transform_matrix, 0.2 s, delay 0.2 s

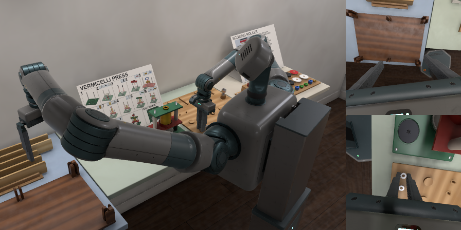R 433 -262 30, 0 0 -100, 98 -22 0, 20. L 501 519 341, 0 0 -100, 0 -100 0, 128. Base. Camera -373 969 1080, 52 -65 -56, -77 -64 3
right matrix: 0.219 0.976 -0.003 0.433 0.976 -0.219 0.000 -0.262 0.000 -0.003 -1.000 0.030; gripper: 0.020
left matrix: 1.000 0.001 -0.002 0.501 0.001 -1.000 -0.001 0.519 -0.002 0.001 -1.000 0.341; gripper: 0.128
base: 0.000 0.000 0.000

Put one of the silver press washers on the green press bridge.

right matrix: 0.219 0.976 -0.002 0.435 0.976 -0.219 0.001 -0.259 0.000 -0.002 -1.000 0.067; gripper: 0.014
left matrix: 1.000 0.001 -0.001 0.501 0.001 -1.000 0.000 0.519 -0.001 0.000 -1.000 0.341
